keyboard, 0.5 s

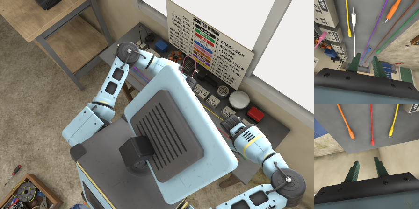R 323 1088 220, 47 77 -43, 68 0 74, 44. L -48 1089 594, -49 76 42, -67 -1 -75, 36. Base. Camera 1189, -9 91 41, 100 10 0

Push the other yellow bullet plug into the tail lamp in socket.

R> d30 f30 w39 L> d21 f23 w31
